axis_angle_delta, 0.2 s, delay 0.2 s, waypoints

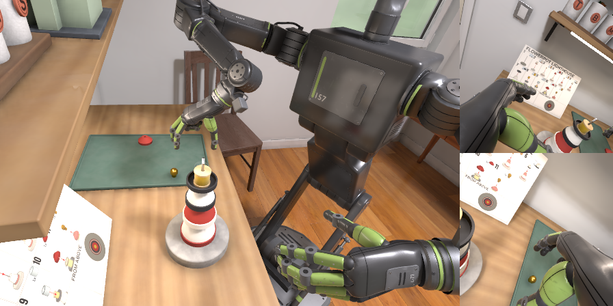R 414 -186 214, 1 -1 -100, 81 -59 1, 83, tips 15 -2 125, 24 96 125, 6 96 125, -10 40 66, -21 39 59. L 475 200 307, -1 -93 -37, -100 1 0, 96, tips 15 12 123, 21 -106 124, 4 -106 125, -13 -107 122, -28 -104 102. Base. Camera 756 286 625, -57 -57 -59, -76 64 12

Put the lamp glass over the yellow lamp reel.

right position: -3.3 -2.4 -3.0; rotation: 0.01 0.02 -1.00 16.9; gripper: 8.3; thumb: 0.0 0.0 0.0; index: 0.0 0.0 0.0; middle: 0.0 0.0 0.0; ring: 0.0 0.0 0.0; little: 0.0 0.0 0.0
left position: 0.0 0.0 0.0; rotation: 0.99 0.06 -0.10 0.1
base: 0.0 0.0 0.0
